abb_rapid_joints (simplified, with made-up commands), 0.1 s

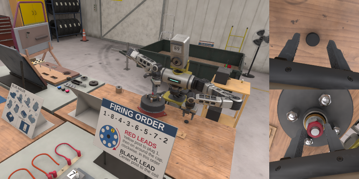R joints 136 32 -106 121 -52 81 126, 303 -85 197, 0 0 -100, -72 -69 0, 41. L joints 93 62 -92 134 -74 94 -109, 264 210 58, -26 0 -97, 2 100 0, 56. Torso joints 321. Base. Camera 1434 421 865, -75 -46 -47, -55 84 6
T_ROB_R: MoveAbsJ [135.7,32.2,-105.7,120.7,-51.9,81.0,126.2], v10, fine, tool0;
T_ROB_R: g_MoveTo 41.2;
T_ROB_L: MoveAbsJ [93.4,62.3,-92.5,133.6,-74.4,94.1,-109.5], v10, fine, tool0;
T_ROB_L: g_MoveTo 55.9;
Set_torso [320.8];
Set_base [0.0,0.0,0.0];

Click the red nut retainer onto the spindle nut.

T_ROB_R: MoveAbsJ [135.3,32.3,-106.2,121.6,-52.7,80.1,126.7], v60, fine, tool0;
T_ROB_L: MoveAbsJ [93.3,62.3,-92.5,133.6,-74.5,94.0,-109.5], v10, fine, tool0;
Set_base [-0.2,-0.1,0.0];
